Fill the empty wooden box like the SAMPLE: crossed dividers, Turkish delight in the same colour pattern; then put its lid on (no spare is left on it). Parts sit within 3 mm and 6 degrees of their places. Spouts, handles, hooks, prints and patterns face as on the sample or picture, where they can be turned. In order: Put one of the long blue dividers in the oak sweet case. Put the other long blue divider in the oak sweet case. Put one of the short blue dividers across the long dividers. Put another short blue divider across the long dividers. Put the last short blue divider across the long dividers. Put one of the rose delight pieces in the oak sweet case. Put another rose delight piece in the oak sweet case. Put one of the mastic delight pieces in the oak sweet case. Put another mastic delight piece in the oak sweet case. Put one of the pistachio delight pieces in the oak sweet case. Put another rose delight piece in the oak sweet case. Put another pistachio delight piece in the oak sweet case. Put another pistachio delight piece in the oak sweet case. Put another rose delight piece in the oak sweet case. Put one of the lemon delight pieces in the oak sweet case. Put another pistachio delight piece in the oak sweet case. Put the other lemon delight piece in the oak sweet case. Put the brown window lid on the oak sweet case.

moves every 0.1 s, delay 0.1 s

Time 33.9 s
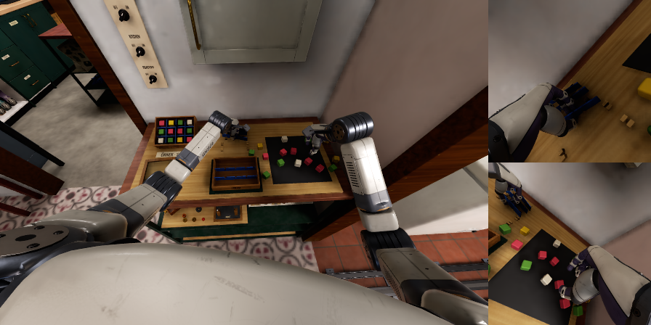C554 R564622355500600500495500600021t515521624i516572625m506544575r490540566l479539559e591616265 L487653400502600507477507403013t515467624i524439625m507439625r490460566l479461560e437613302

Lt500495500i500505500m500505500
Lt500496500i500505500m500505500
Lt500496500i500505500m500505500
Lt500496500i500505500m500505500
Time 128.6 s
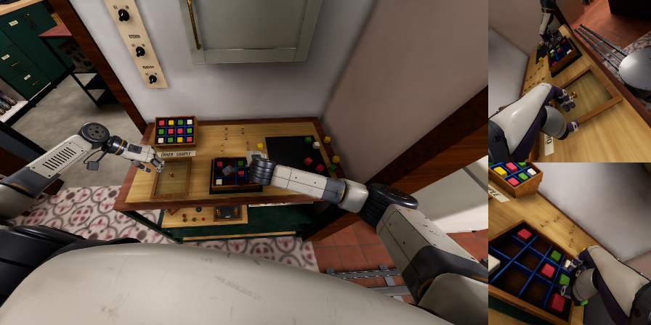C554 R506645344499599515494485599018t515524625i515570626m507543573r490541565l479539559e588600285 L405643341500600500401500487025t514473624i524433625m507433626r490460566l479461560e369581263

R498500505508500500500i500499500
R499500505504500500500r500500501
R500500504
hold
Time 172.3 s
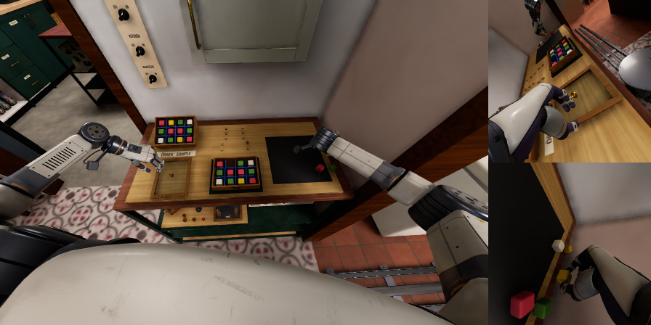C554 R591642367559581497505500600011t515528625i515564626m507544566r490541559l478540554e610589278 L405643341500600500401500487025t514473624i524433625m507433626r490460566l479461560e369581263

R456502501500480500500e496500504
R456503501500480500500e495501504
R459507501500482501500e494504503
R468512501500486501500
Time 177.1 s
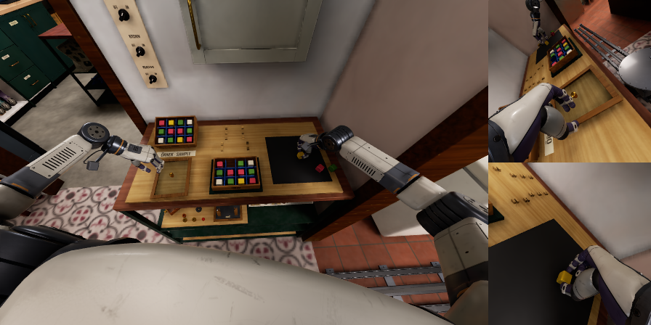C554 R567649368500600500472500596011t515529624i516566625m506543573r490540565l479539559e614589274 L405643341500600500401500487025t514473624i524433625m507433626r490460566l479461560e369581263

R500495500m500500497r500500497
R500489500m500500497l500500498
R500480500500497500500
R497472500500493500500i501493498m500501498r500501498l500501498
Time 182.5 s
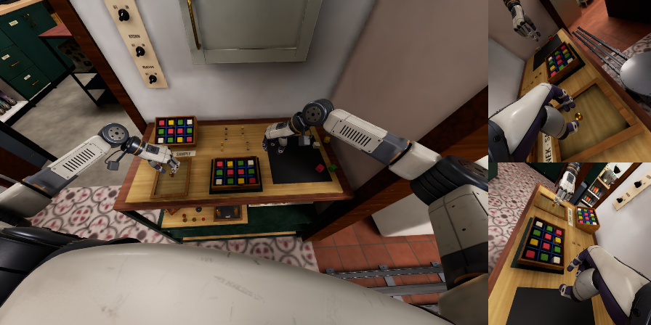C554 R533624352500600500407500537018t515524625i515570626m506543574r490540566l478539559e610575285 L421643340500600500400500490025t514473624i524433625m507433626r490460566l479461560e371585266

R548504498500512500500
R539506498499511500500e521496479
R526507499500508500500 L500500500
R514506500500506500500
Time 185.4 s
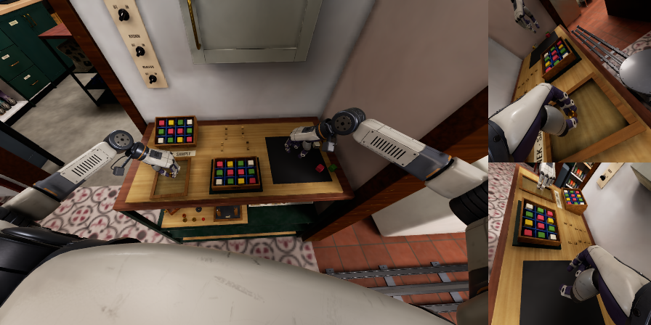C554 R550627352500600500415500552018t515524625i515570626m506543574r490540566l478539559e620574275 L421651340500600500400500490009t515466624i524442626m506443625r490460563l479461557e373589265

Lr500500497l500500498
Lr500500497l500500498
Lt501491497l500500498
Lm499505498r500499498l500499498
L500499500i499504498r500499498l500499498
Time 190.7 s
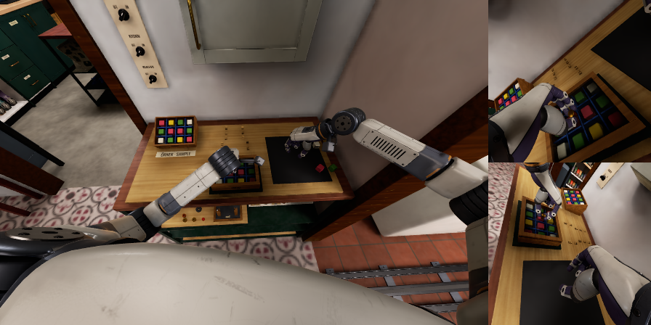C554 R550627352500600500415500552018t515524625i515570626m506543574r490540566l478539559e620574275 L490642342501600501503501400007t514465624i524441625m506444625r490457556l478458551e423625279

L502501502
hold
hold
hold
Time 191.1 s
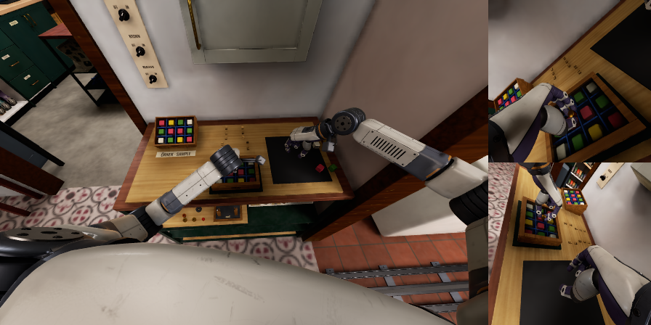C554 R550627352500600500415500552018t515524625i515570626m506543574r490540566l478539559e620574276 L490642343500600500503500400008t514466624i524441625m506444625r490457556l478458551e424625280

L500501500t500495499i499503499m500503499
Lt500501500i500500501m500501500
Lt500502500i500498500m500498500
Lt500504500i500496500m500495500
Lt500507500i500492499m500489500r500501502l500501501
Lt501506500m500489500r500503503l501502505
Li500496500m500494501r500502506l500501504
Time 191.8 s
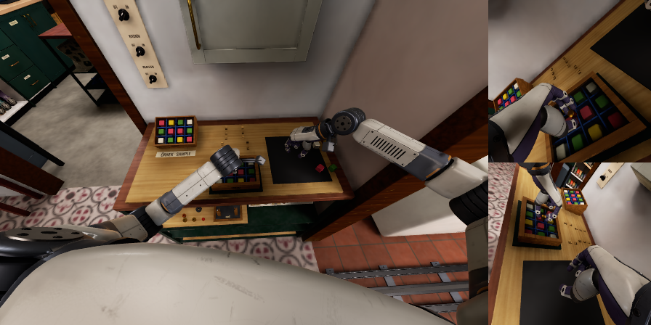C554 R550627352500600500415500552018t515524625i515570626m506543574r490540566l478539559e620574275 L490643343500600500503500400020t514471624i524435625m506436625r490458557l478459551e424625279

Lr500501504l501502504
L500496500l500501504
L500489500m501500500r500500502l501501504
L499477500r500500502
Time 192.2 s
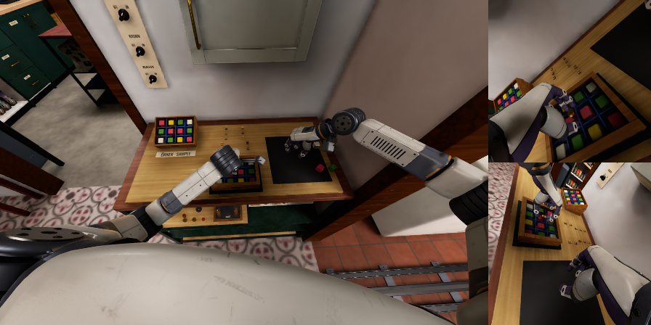C554 R550627352500600500415500552018t515524625i515570626m506543574r490540566l478539559e620574275 L490642343500600500503500400026t515473624i524433625m506433626r490460562l478461557e424625280

L496464501r500500502
L488458502r500500502l500500501
L478458502500499500500r500500502
L467465503r500500502
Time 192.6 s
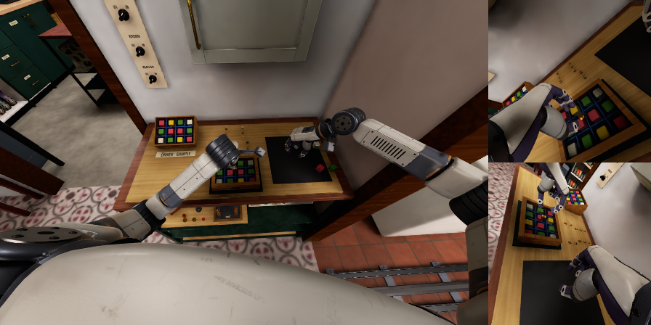C554 R550627352500600500415500552018t515524625i515570626m506543574r490540566l478539559e620574275 L487628343500600500503500400026t515474624i524433625m507432625r490460565l479461559e424622286

L460473504
L455481505e467488497
L452488504499499500500e463488491
L452494504
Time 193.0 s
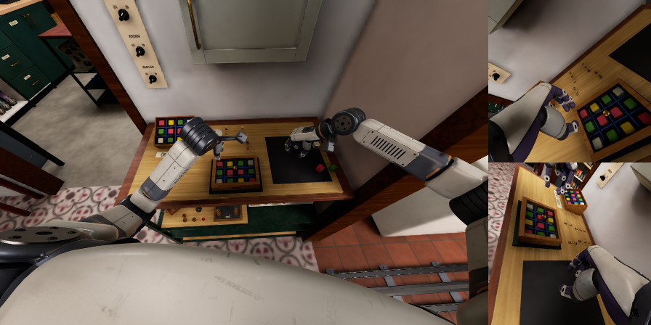C554 R550627352500600500415500552018t515524625i515570626m506543574r490540566l478539559e620574275 L471618345500600500504500400026t515474624i524433625m507432625r490460566l479461560e413618285

L454499504500499500500
L462504504
L475507503
L487507501
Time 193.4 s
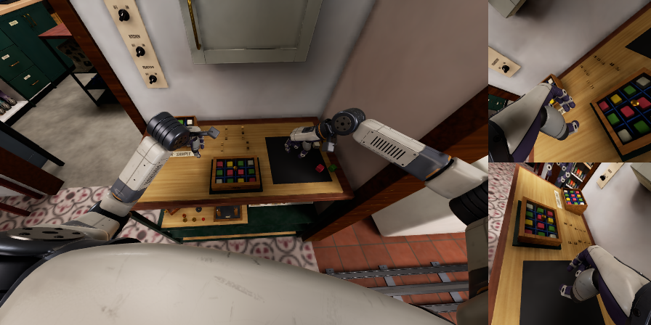C554 R550627352500600500415500552018t515524625i515570626m506543574r490540566l478539559e620574276 L455618346500600500505500400026t515474624i524433625m507432625r490460566l479461560e401615277

L495504501
hold
hold
hold
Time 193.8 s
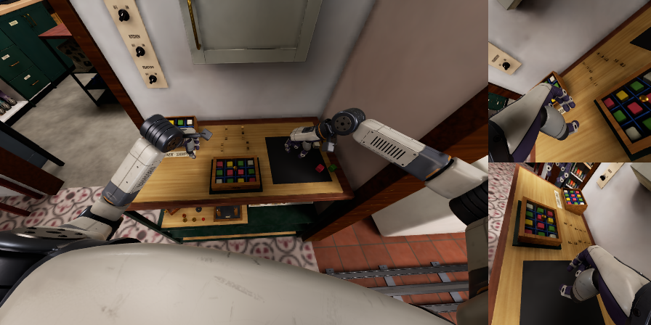C554 R550627352500600500415500552018t515524625i515570626m506543574r490540566l478539559e620574275 L453619347500600500505500400026t515474624i524433625m507432625r490460566l479461560e400615276

hold
hold
hold
hold
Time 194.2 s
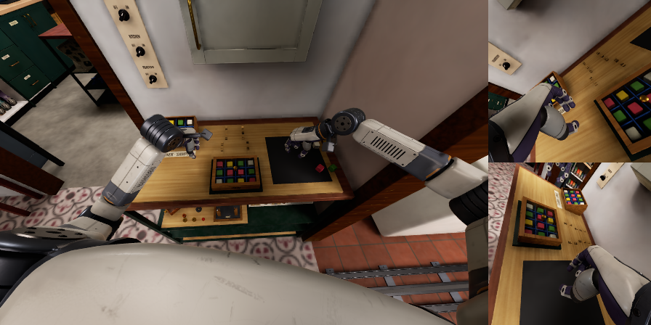C554 R550627352500600500415500552018t515524625i515570626m506543574r490540566l478539559e620574275 L453619347500600500505500400026t515474624i524433625m507432625r490460566l479461560e400615276

hold
hold
hold
hold
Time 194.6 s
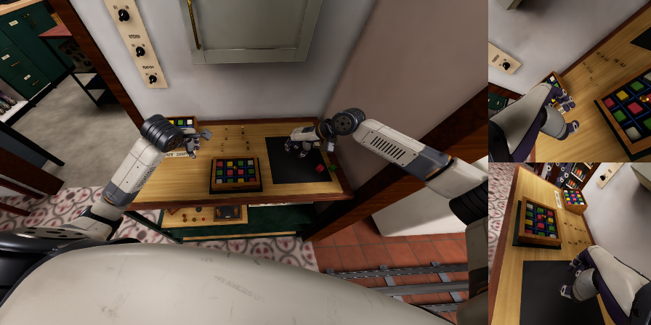C554 R550627352500600500415500552018t515524625i515570626m506543574r490540566l478539559e620574275 L453619347500600500505500400026t515474624i524433625m507432625r490460566l479461560e400615276

done
